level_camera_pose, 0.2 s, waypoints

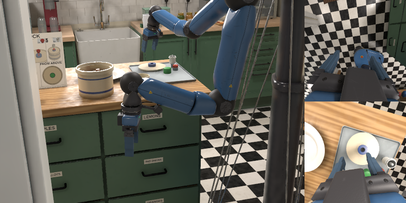R -32 504 2241, -20 95 23, 76 0 64, 66. L -85 606 1205, -4 100 -1, 10 1 99, 94. Base. Camera 638, -1 35 94, 100 3 0
R492626810480595523576500564066 L479651551496600499510501599094 B500500500

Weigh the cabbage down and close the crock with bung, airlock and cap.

R496633816481595526580500560066
